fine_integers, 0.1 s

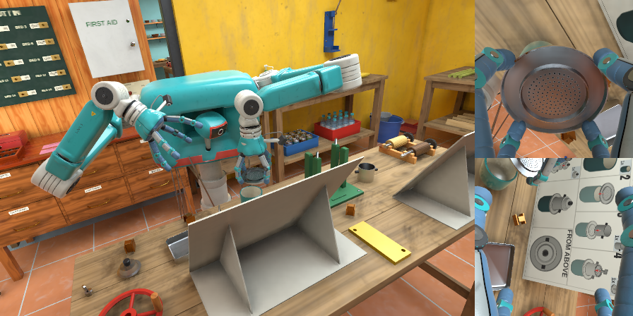R 387 -78 1097, 25 69 -68, 97 -22 14, 126, tips 0 -73 123, 72 0 123, 0 72 123, -72 0 123. L 355 112 958, 0 0 -100, 90 43 0, 89, tips 0 52 124, 51 0 123, 0 -50 123, -50 0 123. Base. Camera 1050 -43 1358, -89 14 -43, 20 97 -11
38714,-7781,109714,-19576,-16617,-9767,12610,0,-7255,12322,7236,0,12329,0,7237,12328,-7238,0,12328,35504,11243,95827,16794,26530,-31,8863,0,5249,12397,5131,0,12317,0,-4954,12338,-4982,0,12335,0,0,0

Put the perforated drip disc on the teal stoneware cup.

38710,-7776,109731,-19573,-16622,-9779,12610,0,-7253,12323,7235,0,12329,0,7235,12329,-7235,0,12329,33283,10867,92396,16802,26530,-52,7383,0,4853,12412,3814,200,12239,0,-3813,12301,-3687,200,12250,-3,1,-4
